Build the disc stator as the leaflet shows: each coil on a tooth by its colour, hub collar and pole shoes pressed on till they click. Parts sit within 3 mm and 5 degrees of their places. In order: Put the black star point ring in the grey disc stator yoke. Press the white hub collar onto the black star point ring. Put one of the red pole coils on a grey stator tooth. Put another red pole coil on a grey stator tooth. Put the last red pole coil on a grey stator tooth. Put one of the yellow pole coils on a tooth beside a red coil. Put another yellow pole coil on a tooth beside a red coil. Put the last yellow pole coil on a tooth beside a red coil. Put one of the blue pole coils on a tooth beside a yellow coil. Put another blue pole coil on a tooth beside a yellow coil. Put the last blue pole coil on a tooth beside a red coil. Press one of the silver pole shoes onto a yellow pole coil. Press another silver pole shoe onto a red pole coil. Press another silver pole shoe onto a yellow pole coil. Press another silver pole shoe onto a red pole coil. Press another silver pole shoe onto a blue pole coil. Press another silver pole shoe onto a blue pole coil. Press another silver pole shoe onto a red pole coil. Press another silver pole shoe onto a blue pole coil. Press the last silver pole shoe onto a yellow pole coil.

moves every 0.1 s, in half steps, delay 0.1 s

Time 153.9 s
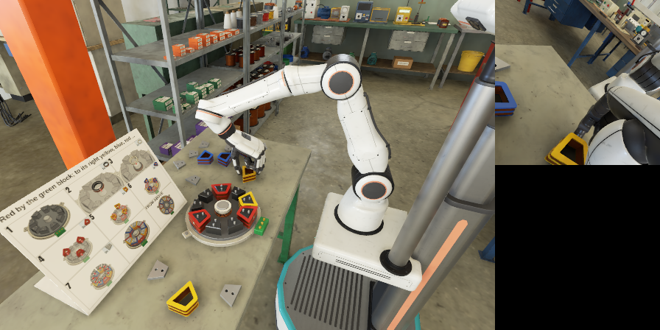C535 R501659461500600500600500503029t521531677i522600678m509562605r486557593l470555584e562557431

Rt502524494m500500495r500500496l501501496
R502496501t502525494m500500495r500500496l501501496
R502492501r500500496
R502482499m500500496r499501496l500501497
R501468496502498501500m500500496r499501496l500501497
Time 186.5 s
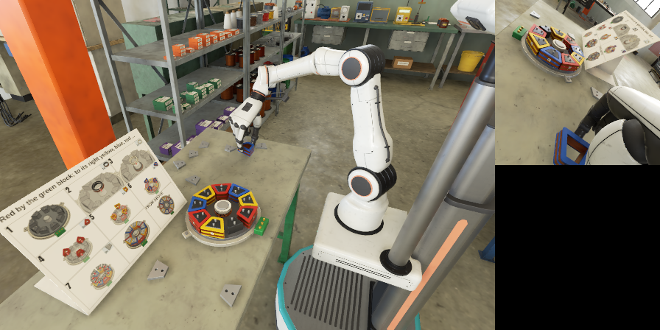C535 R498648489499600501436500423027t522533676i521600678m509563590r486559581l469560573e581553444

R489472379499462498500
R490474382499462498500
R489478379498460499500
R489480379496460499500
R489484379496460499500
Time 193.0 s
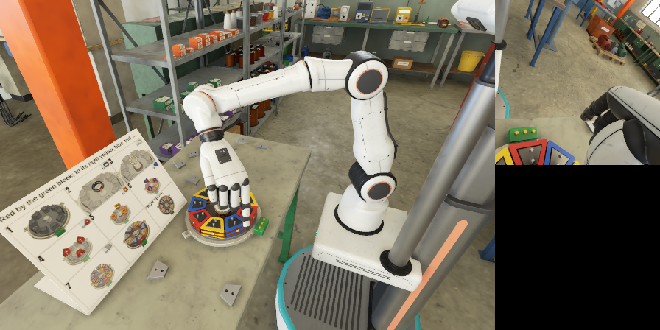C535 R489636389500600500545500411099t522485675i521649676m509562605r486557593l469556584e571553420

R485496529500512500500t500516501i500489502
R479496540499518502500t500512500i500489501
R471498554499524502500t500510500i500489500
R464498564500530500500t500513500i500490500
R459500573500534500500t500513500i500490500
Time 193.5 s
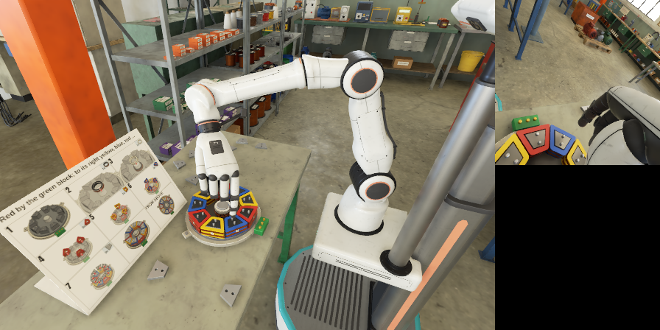C535 R482636400500600499529499404068t522507677i522630678m509562605r486557593l469556584e570553423

R459500573499534502500t500510500i500490500
R459502573499534502500t500508496i500490500
R457504573499534502500t500508489i500490498
R457506573501534502500t500508485i500489490
R457508573501534502500t500504491i500490487
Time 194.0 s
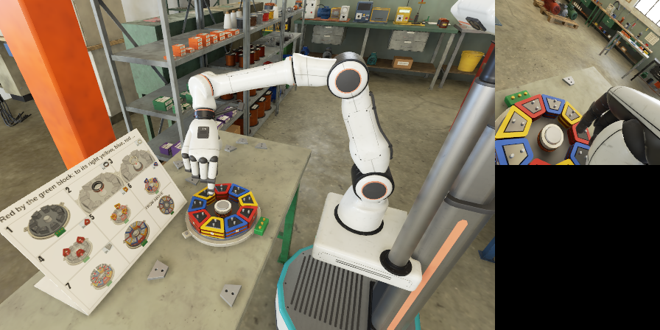C535 R470637420501600498496498400041t522526669i522613677m509562605r486557593l469556584e565555429

R459510571501534504500t502511490i502486485
R459514573501534504500t501506492i502493488
R459518571501534502500t499498499i500502498
R460524569501534502500t498493504
R461530566501532504500
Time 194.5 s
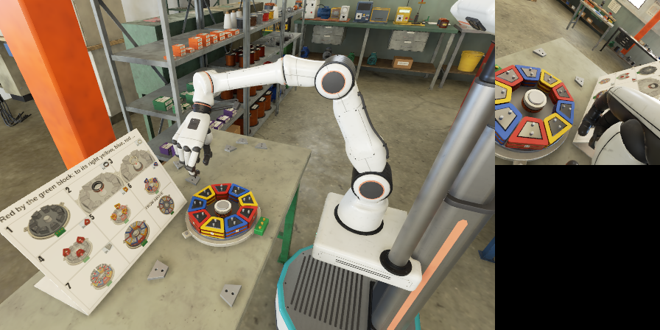C535 R457642441501600497461498408032t522530660i523603661m509562605r486557593l469556584e559560438

R464536562501530504500
R468548555501526502500t498500501
R473554546501522502500t499500500
R482550530503514505500t501500500
R491544516503508505500
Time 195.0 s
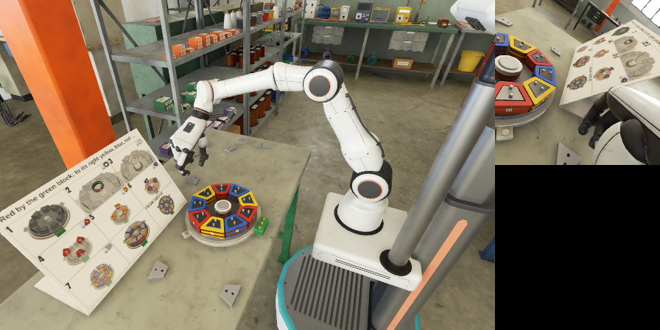C535 R449654455500600497442497419034t521528662i522604662m509562605r486557593l469556584e554564443

R498532506
R499520502501502502500
R500506500
R502500499
hold
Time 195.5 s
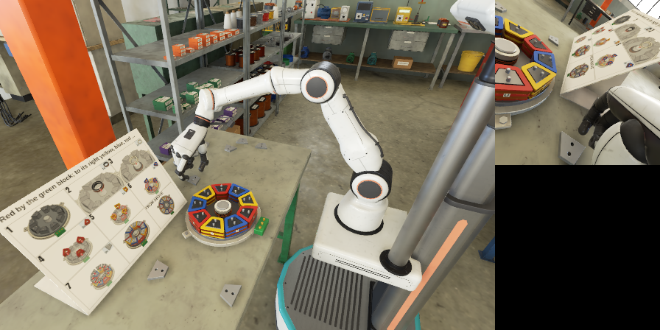C535 R447661456498600498440497420034t522528662i522604662m509562605r486557593l469556584e553565445

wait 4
R502498499
hold
hold
hold
R497520497t501505493i501495494
R495540494501498498500
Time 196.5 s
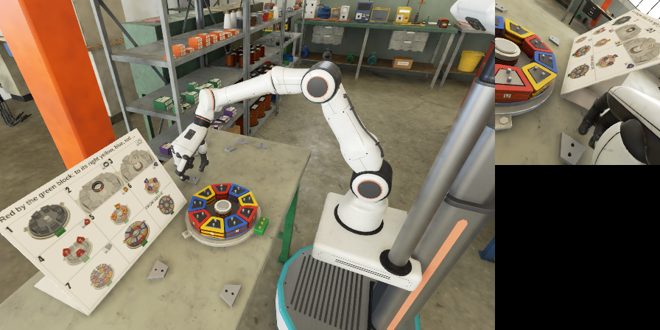C535 R447661456498600498440497420033t522528661i522604662m509562605r486557593l469556584e553565444

R497536495t501504495i501496496
R501516498t500502499i500496500
R502504499i500495500
R502504499t501502500i501495500
R502502501t501503500i501495500
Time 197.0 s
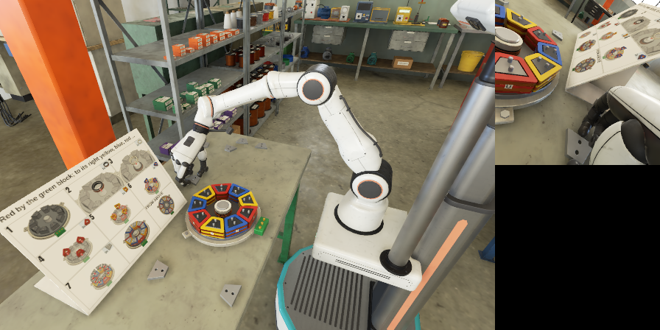C535 R447667455499600498440498420023t523534655i524595656m509562605r486557593l469556584e550567445

Rt501506500i500501500
Rt500504499i500497499l501500500
Rt501511497i502489496m500500497r500500497l501500497
Rt501518494i503480492m500499495r500500496
Rt502521492i504479490r500500496l501501496
R502498501t502522492i504479490m500500495r500500496l501501496
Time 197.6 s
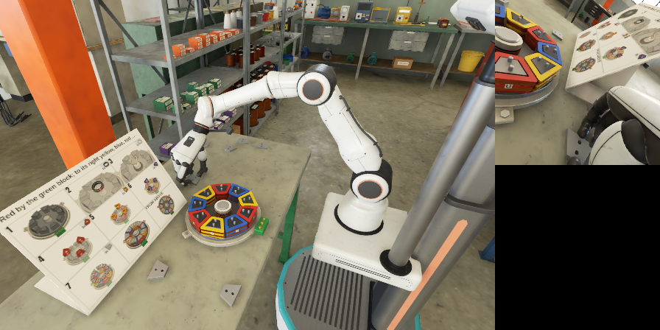C535 R447668455499600498440498420018t524538654i524593656m509561601r486557590l470556581e550567445

R504486499m500500495r500500496
R507466496m500500496r500501496l500501497
R525440480t502522491m500500496r500501496l500501497
R545422462500496500500m500500496r500501496l500501497
R557418438500492500500m500500496r499501496l500501497
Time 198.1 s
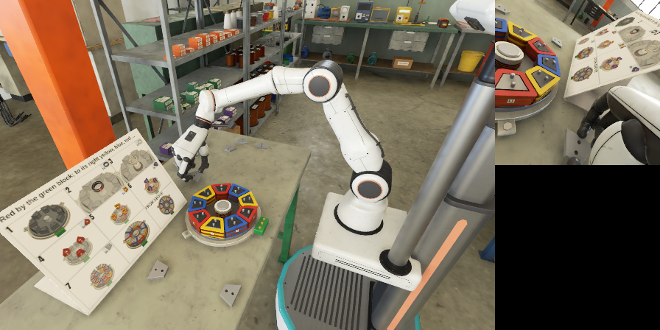C535 R450659452499600498441498419018t524538655i525593656m509562594r486558584l470558576e554564443

R556426419499488498500m500501497l500501497
R553442401497484495500m500501497r499502498l500501498
R548458391497482495500
R543472381497480495500m500502499r500502499
R537484378497478495500
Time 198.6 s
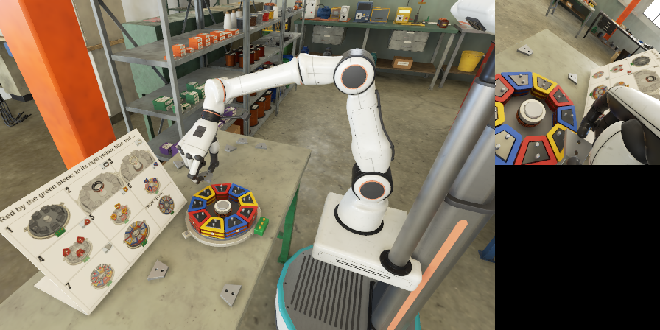C535 R464643427500600498452498412018t524538655i525593656m509563589r486560580l469559573e570554431

R534498376497476495500
R531508378497476495500
R527520385497480497500
R520528400497482497500
R513530431497486497500
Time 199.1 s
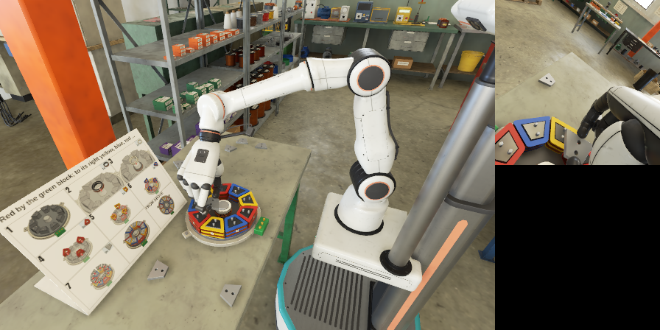C535 R473645395504600498471500404019t524538655i525593656m509564589r486560580l469559572e574552423

R507526464496494499500
R504514489496498501500
hold
hold
R504502501
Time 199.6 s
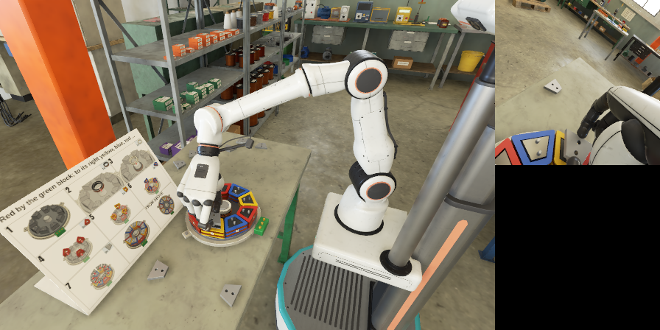C535 R474650387505600497476498403019t524538655i525593656m509564589r486561580l469559572e571552422

R506506502501500498500
R506508502
R504506501
R502508501
R501512502
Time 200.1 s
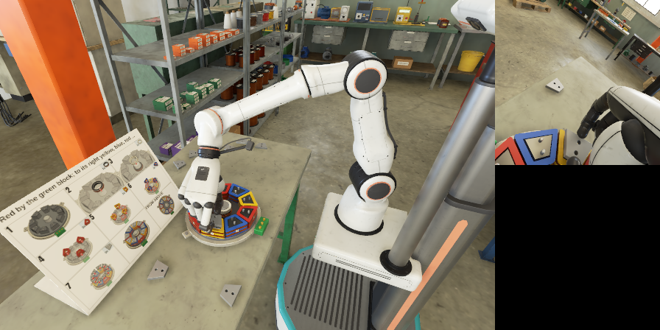C535 R474652387506600497475499403019t524538655i525593656m509564589r486561580l469559572e571553422

R501520502
R502524501
R502526501
R504530501
hold
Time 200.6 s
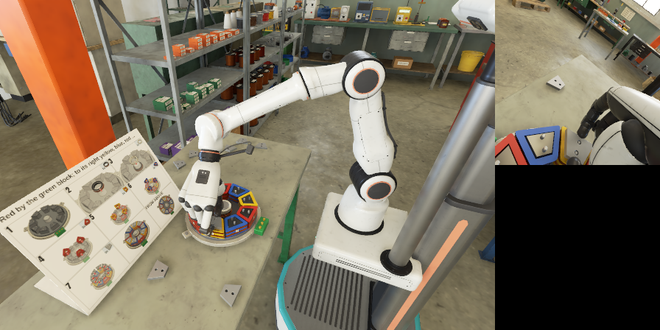C535 R474655387505600497475498403020t524537653i525592654m509564589r486561580l469559572e570553422

R503518503
R503504503
R503490503
R504490501
R502490501
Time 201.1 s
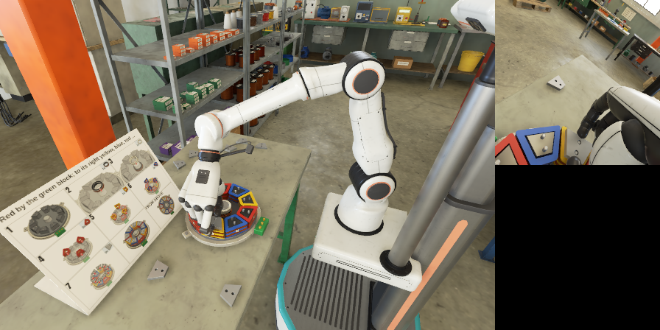C535 R474655387505600497476499403019t524538655i525593656m509564589r486561580l469559572e570553422

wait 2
Rt501511496i502489496
R502486501t500500499i500499500
R502474501t500499500i500501500
R502464507502500501500t500498500i500502500
R494456534502508501500t499497500i499505500m500499502r500499501l500499501
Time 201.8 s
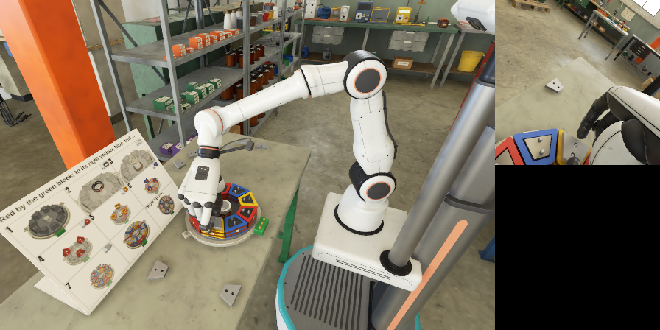C535 R474651387505600497475498403020t524537655i525593656m509564589r486561580l469559572e571553422

R481452568500516500500t498492504i498509503m500499507r500499502l501497504
R473466596499522502500t497493505i497510506m500497510r500498509l501497508
R467486613501528502500t498495505m500498510r500500507l500499506
R463498622502530501500m499500508r500499504l501500503
R461502622502528501500r500500503l501500502
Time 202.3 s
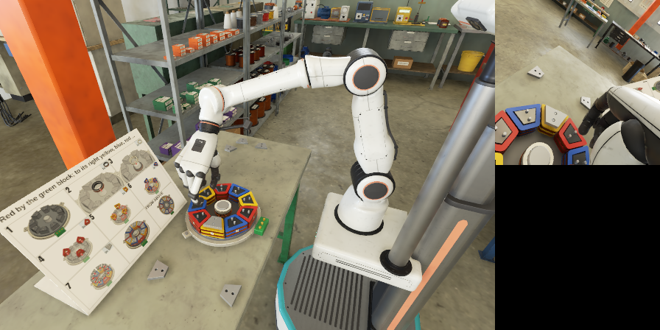C535 R466642413503600496455498411033t521528661i522605662m509561602r486559588l469556580e572552427

R458508623503528503500m500500503l501500502
R459512621503530503500t501500500r500500503l500500502
R457514621503530503500m500500501r500500503l500500503
R453518619503528503500
R452522615503526503500r500499502
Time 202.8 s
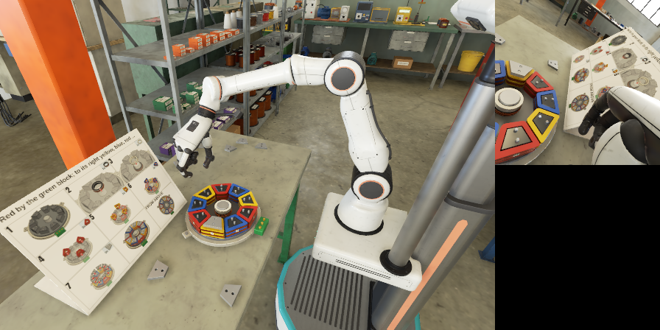C535 R454645443501600496434498425033t522529661i522605662m509562605r486558592l469556583e566556435

R451526613505526504500l501499501
R447532611505526506500
R443538606505524506500
R440544593503518503500
R441544576503514503500
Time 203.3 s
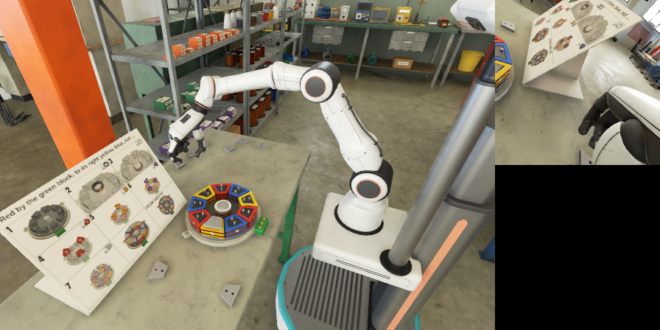C535 R439653473499600498419498442033t522529661i522605662m509562605r486557594l470555585e553566447

R453538551
R472526525503504503500
R487514509
R496504501
hold
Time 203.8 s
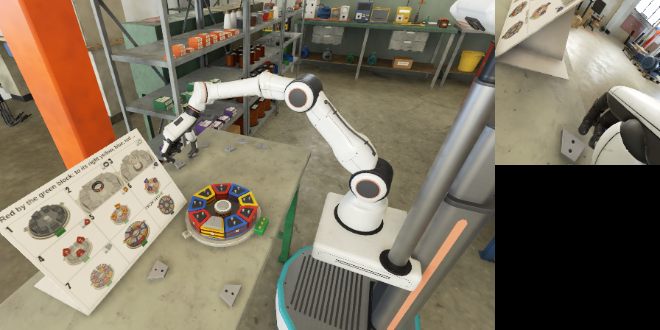C535 R430661483499600498416498446033t522529661i522605662m509562605r486557594l470555585e544577455

R501498498501500502500
hold
R501500498
R495504494
R491506489
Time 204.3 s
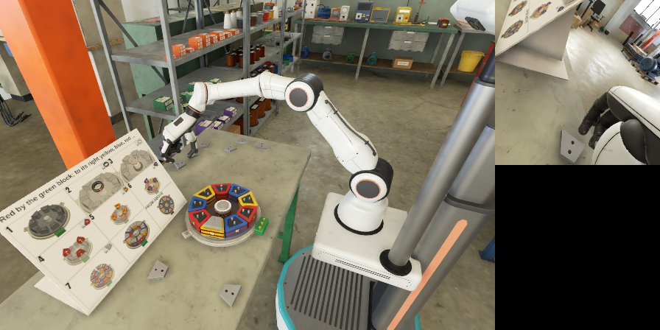C535 R429661482498600499416497446033t522529661i522605662m509562605r486557594l470555585e544577455

R494504492
hold
hold
hold
R502514501t501502496i501497495
R502530501498500499500t501505494i501495494
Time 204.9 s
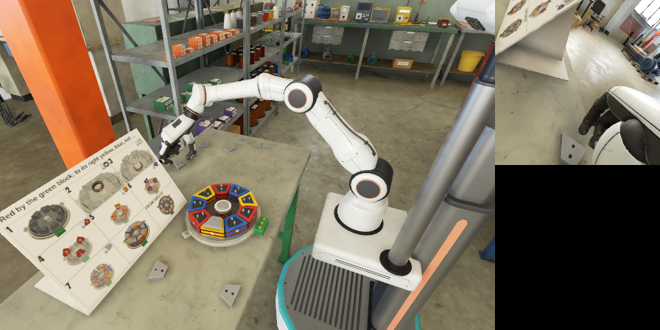C535 R428662481498600499416497446033t522529661i522605662m509562605r486557594l470555585e543577454

R502528501i501495496
R500514500i501496499
R501504498t501501500i501495500
R502504499t501502500i501495500
Ri501495500
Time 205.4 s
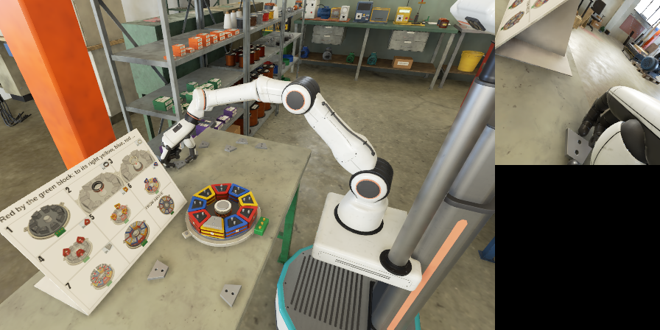C535 R428667481498600498416497446024t523534655i524596657m509562605r486557594l470555585e542579455

Rt501506500i499500500
hold
Rt500504499i500496499m500500499l500500499
Rt501510496i503486495m500500496r500500496l500501497
Rt502518493i504479491m500500495l501500496
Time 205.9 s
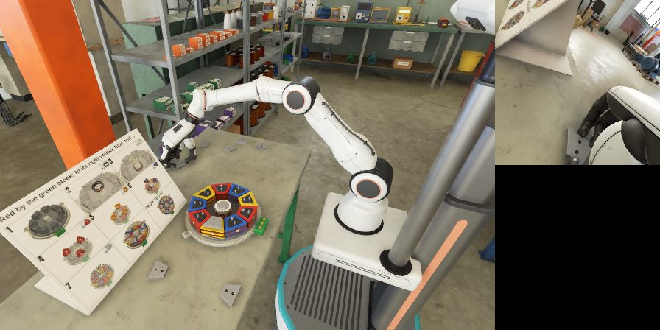C535 R428668481498600498416497446020t524538655i524595656m509562605r486557594l470555585e542579455

R502498499t502520493i504478490m500500495r500500496l501501496
R502486499t502522492m500500496r500500496l501501496
R507474496m500500496r500500496l501501496
R532462483m500500496r500501496l500501497
R561458464m500500496r499501496l500501497
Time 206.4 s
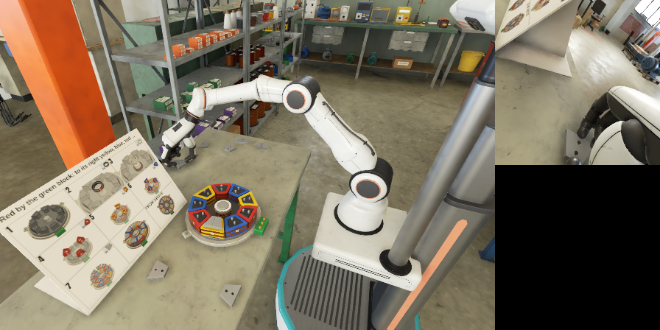C535 R429664480498600498416497446018t524538655i525592656m509562597r486557586l470557578e545575453

R578456444m501500496r499501496l500501497
R580456430m501500496r500501496l500501497
R574458416499498498500m500501496l500501497
R566462407r500502498l500501498
R556466400497496497500
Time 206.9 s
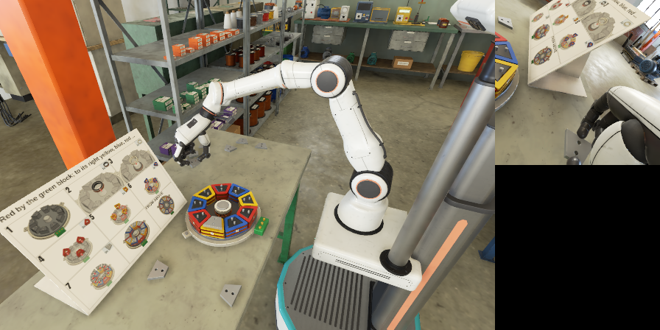C535 R447654465497600498416496446018t524538655i525592656m509562591r486559581l469559573e562559442

R547470395
R538474390497496495500m500501499r499502499
R533478387
R524482386497496497500
R519486382
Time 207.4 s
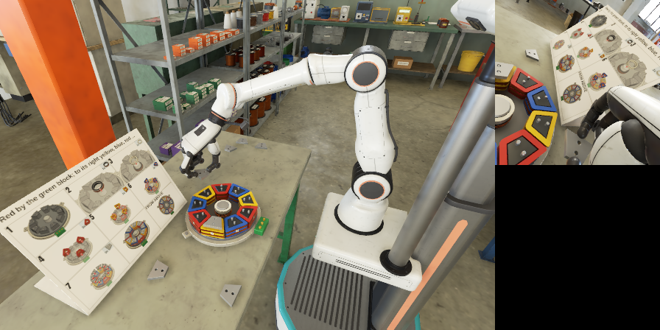C535 R459647436499600498417497445019t524538655i525592656m509564589r486561579l469559572e578551429

R513490383497498497500
R508496385497496497500
R503504394496496499500
R500512410
R500516439496498501500
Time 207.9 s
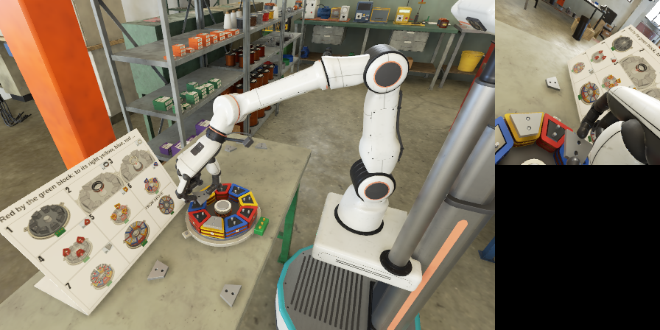C535 R463646405501600497418499442019t524538655i525592656m509564589r486561579l469559572e584549422

R501518469
R501512490
hold
hold
hold
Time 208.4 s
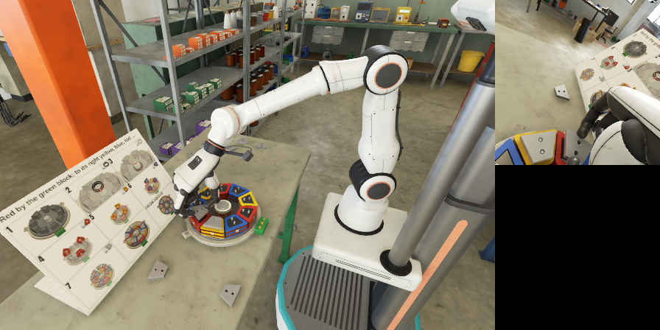C535 R462650395501600495419498442019t524538655i525592656m509564589r486561579l469559572e582549421

hold
hold
R501496502
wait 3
R502504501501500496500
R500512500502500494500
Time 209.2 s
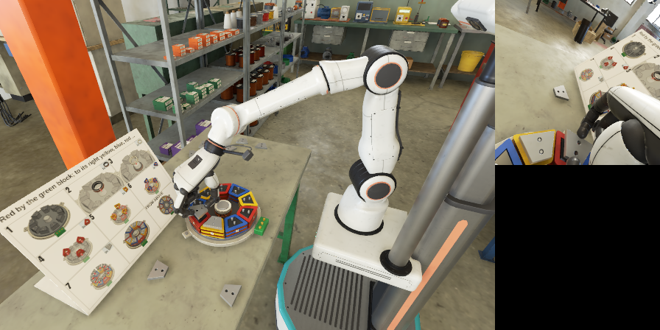C535 R462650396501600495419498442019t524538655i525592656m509564589r486561579l469559572e582549421

R501516498
R502516499
R504520501
R501526502
R501526502
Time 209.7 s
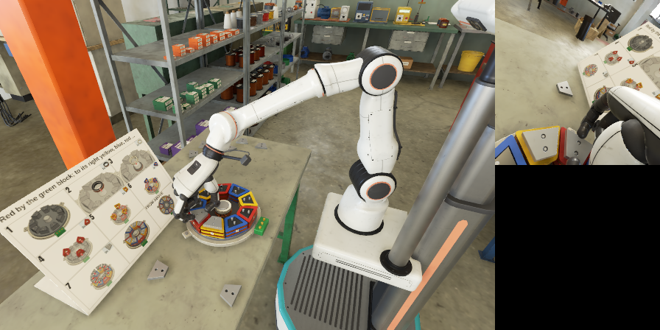C535 R462654395503600495419500442020t524537655i525592656m509564589r486561579l469559572e579550421

R503530503
R503526503
R503518503
R503504503
R503490503
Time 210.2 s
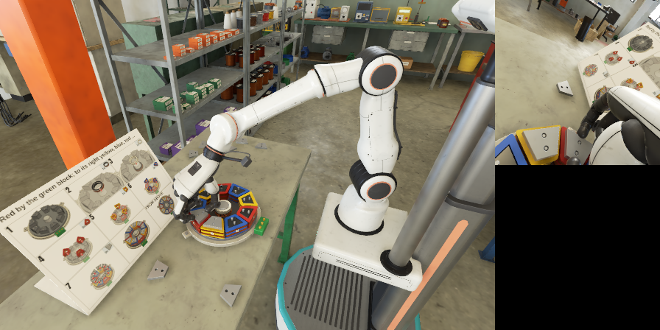C535 R462655395503600495419499442020t524537654i525592655m509564589r486561579l469559572e579550421

R503488503
hold
hold
Rt501511496i502489496
R501486502t500500499i500499500
R502476501t500499500i500501500
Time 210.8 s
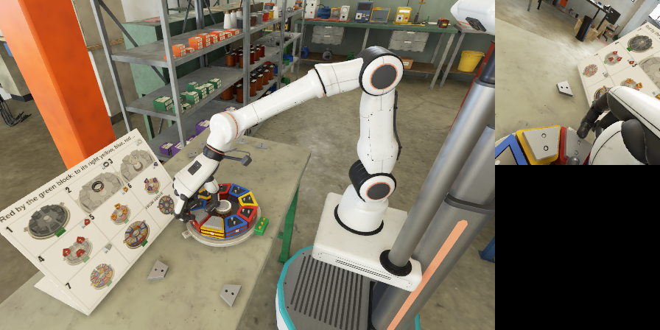C535 R462654395503600495419500442019t524538655i525592656m509564589r486561579l469559572e580550421

R503468505t500498500i500502500
R502460528501502498500t499497500i499504500m500499502r500499501l500499501
R501458557500506500500t498492504i498509503m500499508r500498506l501498505
R498470589500512500500t497493505i497510506m500497510r500498505l501498504
R496488610502514501500t498495505m500498510r500498509l501498508
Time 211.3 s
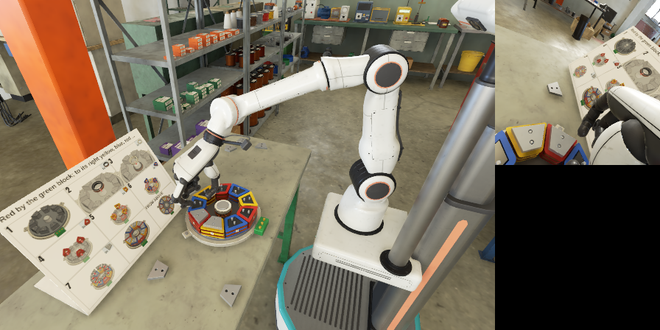C535 R462644404502600496417499444028t523532657i524600658m509563594r486559583l469557575e583549422

R495502620502514501500m500500508r500500505l500499505
R495506620502516501500r500501505l500500504
R493510619502516501500m500501503r500500503l501500502
R491512619504514501500t501500500l501500502
R490516616504514501500m500500501r500499502l501500502
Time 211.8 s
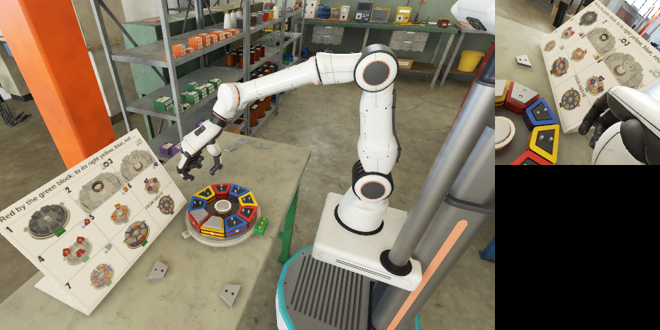C535 R460645436501600495410499457033t521529661i522604662m509562605r486559591l469556582e581550427

R487516617504516501500l501500502
R486518615504516501500r500499502
R486520615506514502500r500499501
R482522614506514502500
R478522613504514501500
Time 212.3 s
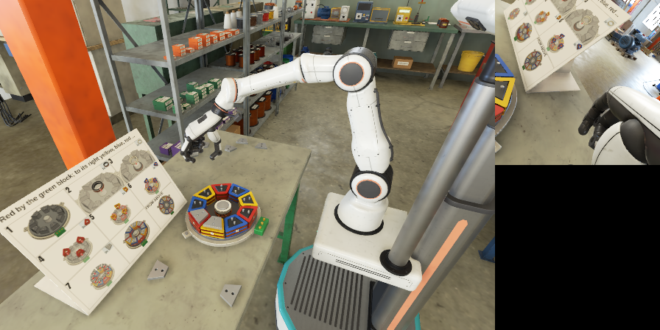C535 R455651468500600497405499470033t522529661i522604662m509562605r486557594l470556585e572554436

R472526613504514501500
R467528607503512503500
R463530593503510503500
R460528576503508503500
R464522550506506502500
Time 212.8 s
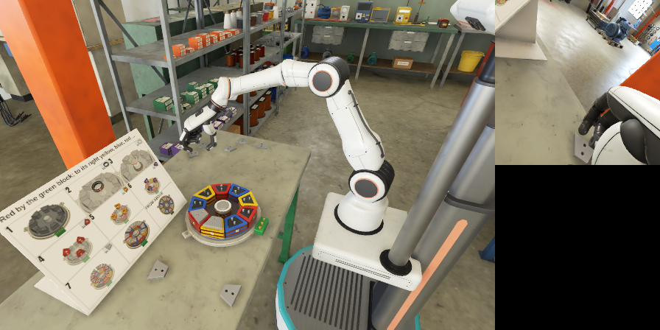C535 R445659499499600498402499481033t522529661i522604662m509562605r486557594l470556585e557566453

R473514525
R485504508503502503500
hold
hold
hold
